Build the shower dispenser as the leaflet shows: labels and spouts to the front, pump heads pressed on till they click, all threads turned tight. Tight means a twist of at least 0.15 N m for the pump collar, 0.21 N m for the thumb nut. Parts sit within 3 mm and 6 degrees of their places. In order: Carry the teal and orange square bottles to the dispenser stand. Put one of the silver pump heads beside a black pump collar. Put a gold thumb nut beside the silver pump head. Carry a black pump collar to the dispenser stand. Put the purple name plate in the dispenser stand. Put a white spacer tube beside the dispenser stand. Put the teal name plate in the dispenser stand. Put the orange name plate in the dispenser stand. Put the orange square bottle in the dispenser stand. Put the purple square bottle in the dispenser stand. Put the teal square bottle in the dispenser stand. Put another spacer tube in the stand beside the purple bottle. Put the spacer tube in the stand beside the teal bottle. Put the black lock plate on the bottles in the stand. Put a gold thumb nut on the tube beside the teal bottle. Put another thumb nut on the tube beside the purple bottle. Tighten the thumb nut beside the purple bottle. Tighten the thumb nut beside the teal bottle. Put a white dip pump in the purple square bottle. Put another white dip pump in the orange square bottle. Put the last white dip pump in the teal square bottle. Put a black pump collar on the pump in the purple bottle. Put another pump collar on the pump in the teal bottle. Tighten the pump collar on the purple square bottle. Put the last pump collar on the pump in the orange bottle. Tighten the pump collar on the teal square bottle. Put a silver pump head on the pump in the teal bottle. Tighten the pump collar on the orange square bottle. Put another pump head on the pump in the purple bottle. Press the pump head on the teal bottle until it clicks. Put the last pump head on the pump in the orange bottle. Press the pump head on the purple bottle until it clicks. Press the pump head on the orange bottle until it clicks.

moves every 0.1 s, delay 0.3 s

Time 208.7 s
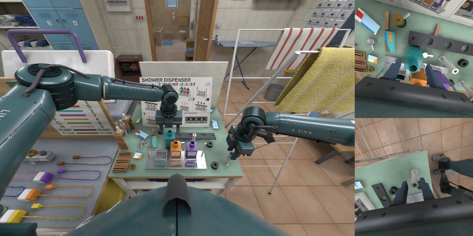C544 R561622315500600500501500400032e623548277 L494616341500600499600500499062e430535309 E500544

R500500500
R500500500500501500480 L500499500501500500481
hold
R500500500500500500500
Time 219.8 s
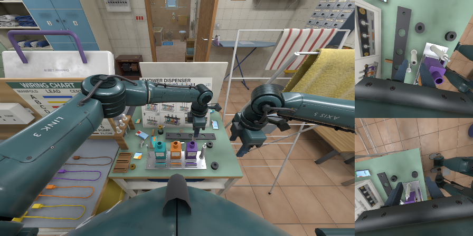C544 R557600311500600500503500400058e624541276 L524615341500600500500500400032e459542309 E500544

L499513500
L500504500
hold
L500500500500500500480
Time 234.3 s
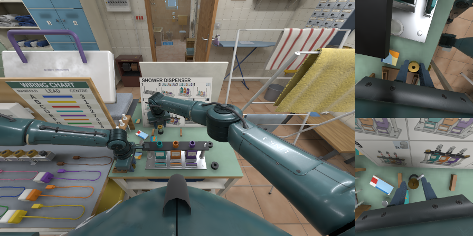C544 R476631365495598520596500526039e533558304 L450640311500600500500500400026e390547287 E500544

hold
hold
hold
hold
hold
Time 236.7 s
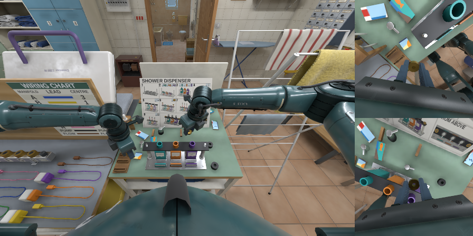C544 R516608335487598517579500561026e594541303 L453613314500600500564500423026e387537285 E500544

R511498492 L516489512500482500500e516492513
L518492514500483500500e517494514
L518496515500483500500
L518498514500484500500
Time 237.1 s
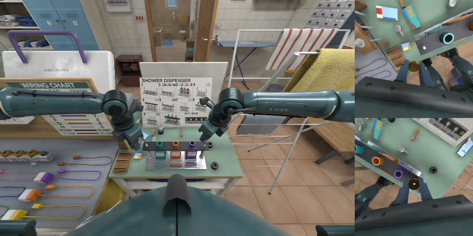C544 R531604325485598515571500571026e610539292 L459605318500600500582500442026e391533289 E500544

L517500512500485500500
L512501508500489500500
hold
hold
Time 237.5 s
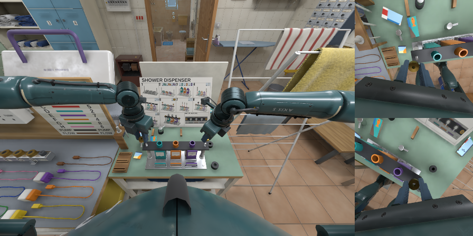C544 R531604324485598515570500571026e610538292 L467602324500600500594500465026e399531295 E500544

hold
hold
R501510498 L497507496
R500520497 L494513492
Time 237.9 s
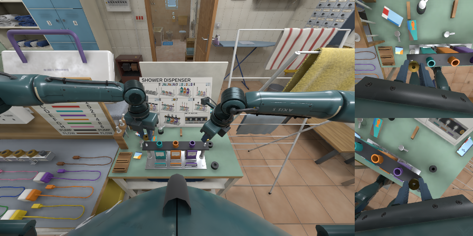C544 R531604324485598515570500571026e610538292 L470602326500600500597500475026e402531297 E500544

R500522498 L495513494
R500519499 L499510498
R501512500 L500512500
L500514500
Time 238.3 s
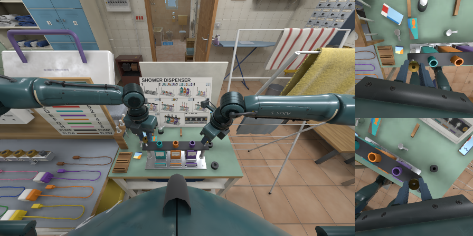C544 R531608324485598515570500571026e610541292 L468605324500600500597500475026e401533297 E500544

L500510500
hold
hold
R500502500499500499511
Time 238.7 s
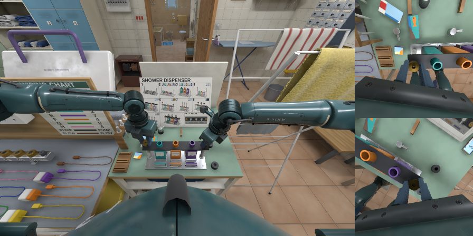C544 R531613324485598515571500571026e610543292 L468611324500600500597500475026e401535297 E500544

hold
R500502500500500500500
hold
R501500500498500498500 L500502500500512500500
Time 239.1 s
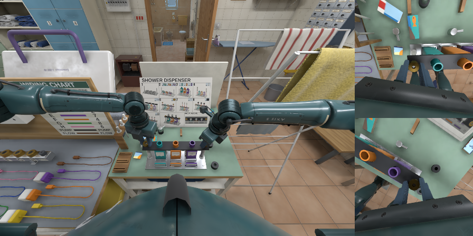C544 R531613324485598515571500571034e610543292 L468611324500600500597500475026e401536297 E500544

R500499500494500494500 L500502500500532500500e502497501
R500499500491500491500e481492515 L500502500500547500500
R500498500490500490500 L500502500500552500500
R500498500492500492500 L500502501500553500500
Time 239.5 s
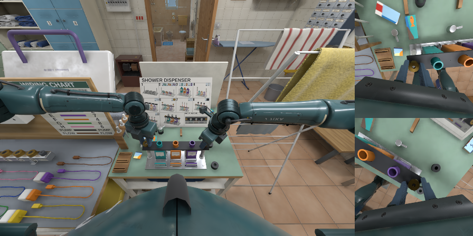C544 R531613323488598512571500571037e609543293 L468611324500600500592500462026e401536297 E500544

L500502501500553500500
R500500500499500499480 L500502501500553499500
L500502501500553499500e501498500
L500502501499552500500
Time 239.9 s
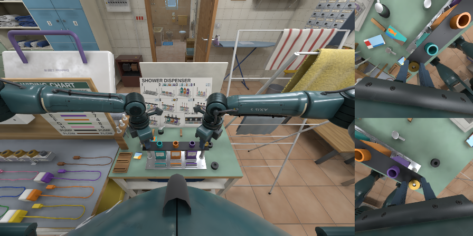C544 R532613323500600500571500571037e602541299 L469612324500600500540500408026e402535298 E500544

L500501501500552500500
L500501501500553499500
L500501501499553499500
L501501501500553500500e501499501
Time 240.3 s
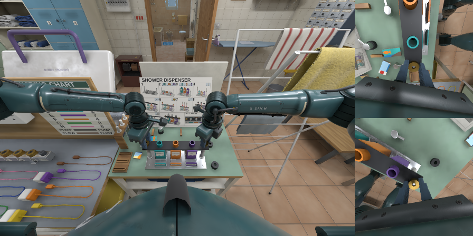C544 R532612323501600500571500571026e601540299 L469611324500600500464500407026e402534298 E500544

L501501502500553500500
R499500500500511501500 L501501502500553499500
R499501500500532501500 L501501501500553499500e500500500
R499501500499546501500 L501501501500552499500
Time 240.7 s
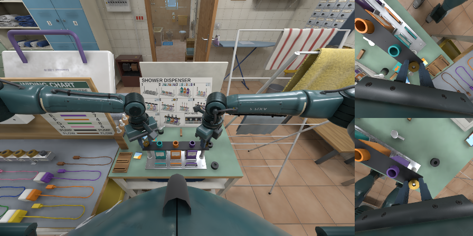C544 R532613323501600500571499571026e601541299 L468612323500600500409500459026e401536297 E500544

R499501500499551501500 L501501501500553499500
R499501499500553500500 L501501501499553499500e500499500
R499501499500553501500 L501501501499553499500
R498501499500552501500e500501500 L502501501499542499500
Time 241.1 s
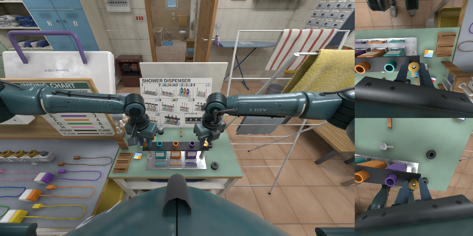C544 R532613324500600500596500529025e601542299 L468612323499600500406499535026e401536297 E500544

R498501499499552501500 L502501501499521499500
R498501499500552501500
R497501500500553501500
R497501500500552501500
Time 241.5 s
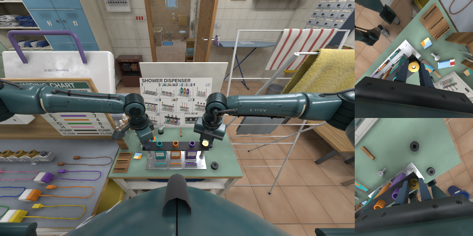C544 R532613323501600500588500453025e602543299 L468612323499600500447499585026e401535297 E500544

R497501500500552501500e501500500
R497501500500552502500
R497501501500552501500
R497501501500552501500
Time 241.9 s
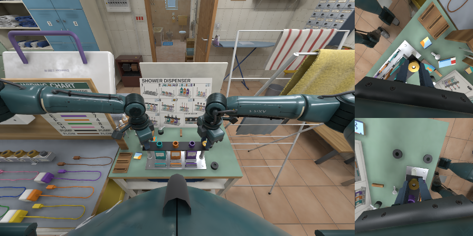C544 R532613323501600500530500405025e602544299 L468612324499600500449499586026e401535298 E500544

R497501501501552501500
R497501502501553501500
R497501502501553501500
R497501502501552501500e500500500
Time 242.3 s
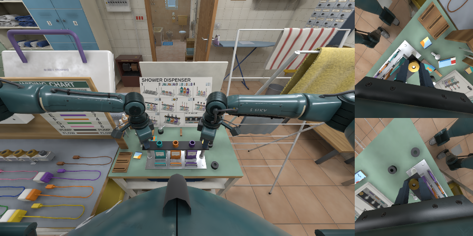C544 R532612323501600499463500407025e602544299 L468611324499600500449499586026e401535298 E500544

R498501502501552501500
R498501503501552501500
R498501503501552500500
R499501503501552500500
